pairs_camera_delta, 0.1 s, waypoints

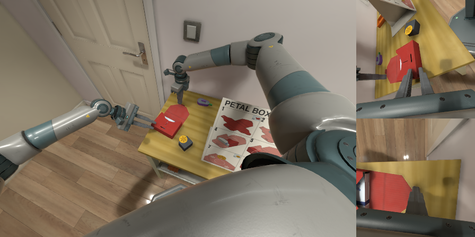R 11 -107 858, -2 60 80, 52 -68 52, 0. L -140 33 721, 69 30 65, -43 90 4, 21. Base. Head -22 55. Camera 660, 0 -56 -83

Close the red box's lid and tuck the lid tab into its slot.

R: position x=-2 y=+1 z=-4 rotation rx=-4.1 ry=-2.0 rz=+1.4 grip=+1 | L: position x=+1 y=+3 z=+5 rotation rx=-0.8 ry=-0.7 rz=+0.4 grip=-1 | base forward=+0 left=+0 turn_left=+0.0 | head pan=+0.1 tilt=-0.2
